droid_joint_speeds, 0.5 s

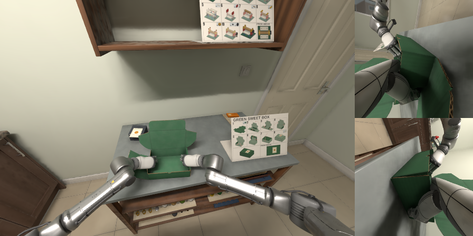R joints 27 40 -61 105 22 -27 -30, 611 -80 27, 69 6 -72, -3 100 5, 6, tips 17 39 134, 24 59 134, 6 62 134, -11 62 131. L joints 14 37 -39 110 38 -40 -57, 602 156 28, 68 0 -73, -1 100 -1, 2, tips 17 -38 134, 24 -57 135, 6 -57 134, -12 -56 132. Torso joints 802. Base. Camera 141 -2 716, 81 -2 -59, -3 -100 0

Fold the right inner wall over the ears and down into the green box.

[0.00, 0.00, 0.00, 0.00, 0.00, 0.00, 0.00, 0.99, 0.000, 0.000, 0.000, 0.000, 0.000, 0.000, 0.000, 0.000, 0.000, 0.000, -0.002, -0.001, 0.36, 0.26, 0.15, 0.26, 0.63, -0.67, 0.45, 0.68, -0.006, 0.032, 0.000, 0.000, -0.039, 0.000, 0.000, -0.037, 0.002, 0.000, -0.036, -0.001, 0.000, 0.000, 0.000, 0.000]
